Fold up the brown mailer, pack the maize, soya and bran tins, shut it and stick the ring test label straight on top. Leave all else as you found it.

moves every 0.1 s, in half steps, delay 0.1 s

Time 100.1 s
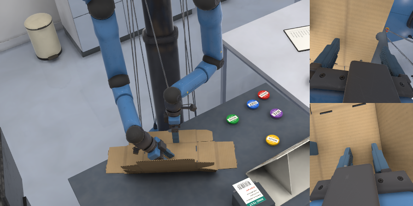C544 R482851515559581499498500400045e426797592 L488852553500600495502505600094e537798618

L500514486
L500506478
L499502476
L499496480
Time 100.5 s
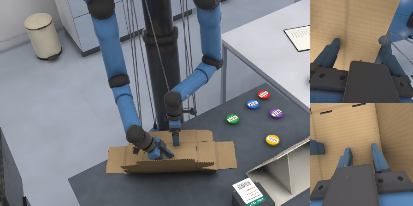C544 R482851515559581499498500400045e426797592 L488854551500600496502504600094e535798616

L500490486
L498482484
L498478484
L498474482
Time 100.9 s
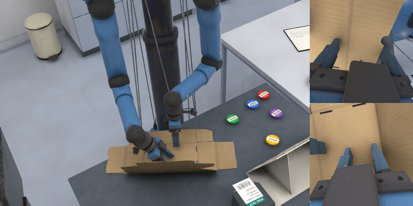C544 R482851515559581498498499400045e426797592 L488851550500600496502504600094e535798616

L497470479
L497466476
L498466470
L497466465
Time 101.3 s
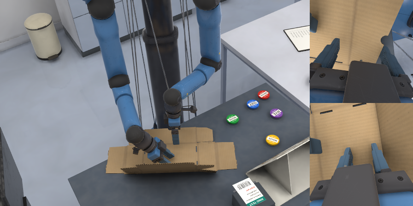C544 R482851515559581498498499400045e426797592 L487845547500600495502505600094e533798613

L501468465
L505470460500500500486
L507480452
L512492448500500500470
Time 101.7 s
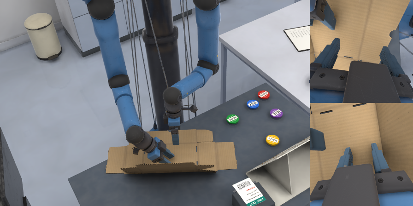C544 R482851515559581498498500400045e426797592 L488838539500600495502505600094e528798607

L514504447
L512514448500500500486
L509524451
L505532456
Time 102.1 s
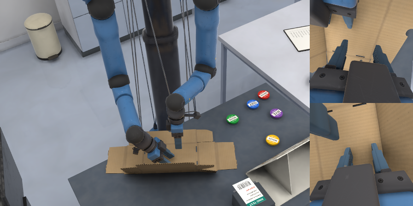C544 R482851515559581498498500400045e426797592 L491840527499600495502505600060e525798600

L503538459
L499534468
L499502497
L501468527500500500512
